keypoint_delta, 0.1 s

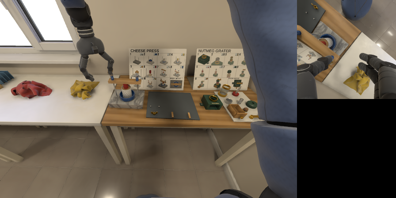R -257 292 516, 0 100 0, -84 0 -54, 77, tips 0 -52 177, 15 47 178, -15 47 178. Base. Head -6 42. Camera 1349, 0 68 74, 100 0 0

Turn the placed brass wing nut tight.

R482500510496500497504499502t500505500i500500500m500499500 B500500500
